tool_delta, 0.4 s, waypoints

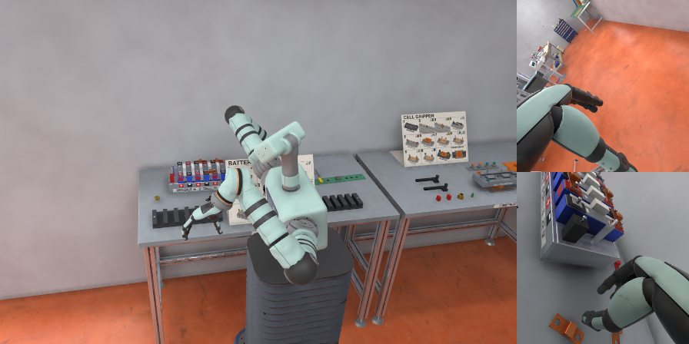R 15 1203 1977, 0 100 0, -82 0 57, 18, tips 13 18 105, 13 60 106, 6 37 62. L -129 831 1008, 0 100 0, 98 0 22, 81, tips 13 10 103, 18 -89 104, 3 -90 105. Base. Camera 1287, 2 52 85, 100 -4 0

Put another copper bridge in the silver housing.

R483484541500499492499t500500500i500500500m500500500 L500500500500500500500 B500500500
